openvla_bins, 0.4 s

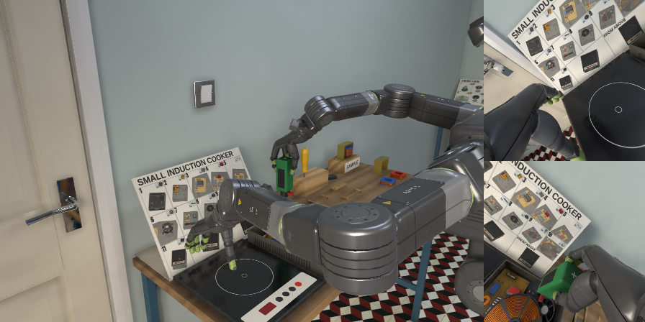R 137 27 1142, 0 95 30, -75 -20 64, 36, tips 14 20 124, 23 71 125, 5 71 125, -10 43 56, -22 42 51. L -62 229 868, 2 95 32, 70 22 -68, 96, tips 15 12 123, 21 -106 124, 4 -106 125, -13 -107 122, -28 -104 102. Base. Camera 627, -2 -95 -32

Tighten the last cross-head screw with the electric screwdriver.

128 134 130 128 128 128 55 128 128 128 128 128 128 128 128 128 128 128 128 128 128 128 128 128 128 128 128 128 255 128 128 128 128 128 128 128 128 128 128 128 128 128 128 128 128 128 128
